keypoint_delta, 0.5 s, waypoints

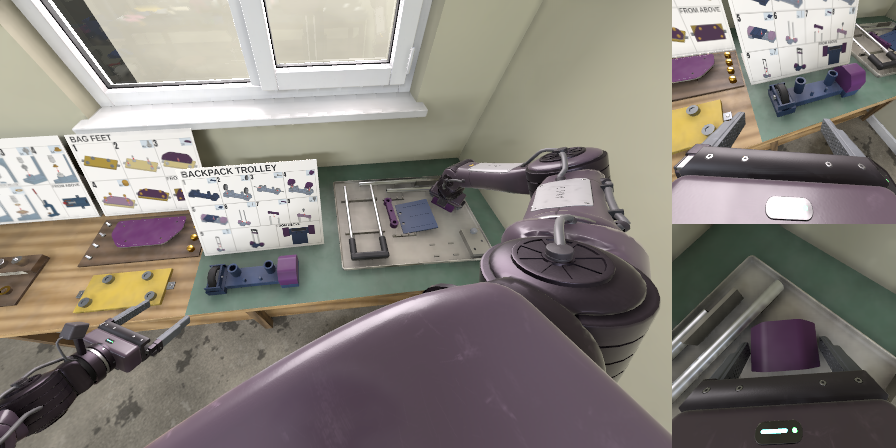R 446 683 612, 37 82 44, 76 0 -65, 100. L -418 569 141, 25 57 79, 95 0 -31, 110. Base. Head -30 54. Camera 711, 0 81 58, 100 0 0

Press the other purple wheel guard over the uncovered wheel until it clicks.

R500500501517501484483499512 L500500500499500500499500500 B500500500 E501500
